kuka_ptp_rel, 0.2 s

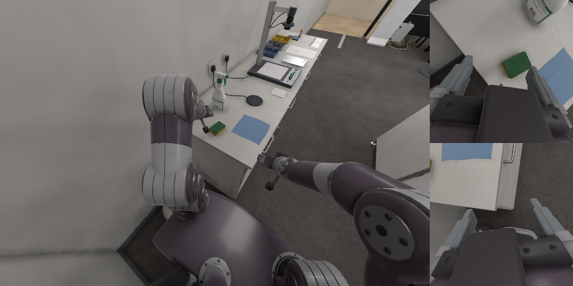R joints -32 -12 50 110 26 -5 -9, 401 12 143, 52 27 -81, 29 -95 -14, 94. L joints 32 -9 45 104 10 1 4, 428 421 178, 53 33 -78, 68 -72 15, 94. Torso joints 704. Camera 1 43 720, 48 33 -81, 57 -82 0

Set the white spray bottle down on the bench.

R: PTP_REL {A1 0.00, A2 0.07, A3 -0.02, A4 -0.05, A5 0.01, A6 0.01, A7 -0.01}
L: PTP_REL {A1 -0.23, A2 -1.54, A3 5.56, A4 -6.15, A5 5.04, A6 0.03, A7 -7.45}
